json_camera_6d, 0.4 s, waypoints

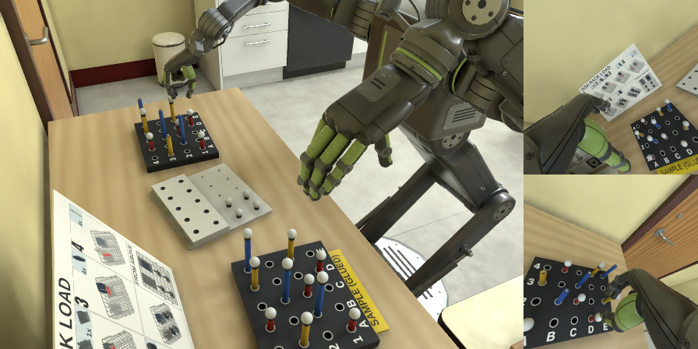R -230 -232 1182, 0 79 61, -99 -8 10, 26, tips 15 27 124, 23 68 126, 6 68 125, -10 40 66, -21 39 60. L 109 -7 527, 0 79 61, 93 -23 30, 96, tips 15 12 123, 21 -106 124, 4 -106 125, -13 -107 122, -28 -104 102. Base. Camera 678, 0 -79 -61
{"right": {"position": [-0.230, -0.232, 1.182], "rotation": [-0.127, 0.609, -0.783, -0.992, -0.080, 0.099], "gripper": 0.026, "thumb": [0.015, 0.027, 0.124], "index": [0.023, 0.068, 0.126], "middle": [0.006, 0.068, 0.125], "ring": [-0.010, 0.040, 0.066], "little": [-0.021, 0.039, 0.060]}, "left": {"position": [0.109, -0.007, 0.527], "rotation": [-0.376, -0.568, 0.732, 0.927, -0.230, 0.297], "gripper": 0.096, "thumb": [0.015, 0.012, 0.123], "index": [0.021, -0.106, 0.124], "middle": [0.004, -0.106, 0.125], "ring": [-0.013, -0.107, 0.122], "little": [-0.028, -0.104, 0.102]}, "base": [0.000, 0.000, 0.000]}

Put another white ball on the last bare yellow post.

{"right": {"position": [-0.131, -0.148, 1.100], "rotation": [-0.127, 0.611, -0.781, -0.992, -0.072, 0.104], "gripper": 0.026, "thumb": [0.015, 0.027, 0.124], "index": [0.023, 0.068, 0.125], "middle": [0.006, 0.068, 0.125], "ring": [-0.010, 0.040, 0.066], "little": [-0.021, 0.039, 0.059]}, "left": {"position": [0.109, -0.006, 0.527], "rotation": [-0.376, -0.568, 0.732, 0.927, -0.231, 0.297], "gripper": 0.096, "thumb": [0.015, 0.012, 0.123], "index": [0.021, -0.106, 0.124], "middle": [0.004, -0.106, 0.125], "ring": [-0.013, -0.107, 0.122], "little": [-0.028, -0.104, 0.102]}, "base": [0.000, 0.000, 0.000]}
